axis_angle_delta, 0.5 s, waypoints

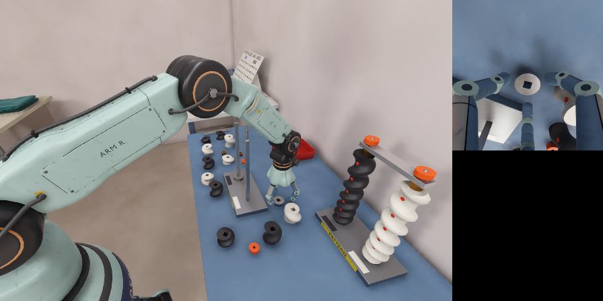R 596 22 32, 0 -1 -100, -37 -93 1, 56, tips 0 -36 147, 31 18 146, -31 18 146. Base. Camera 174 -351 619, 41 72 -56, 84 -53 -7

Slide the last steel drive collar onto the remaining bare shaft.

position: 0.0 0.1 -1.4; rotation: 0.03 0.07 -1.00 0.4; gripper: 4.0; thumb: 0.0 1.0 0.0; index: -0.7 -0.4 0.0; middle: 0.7 -0.4 0.0
base: 0.0 0.0 0.0
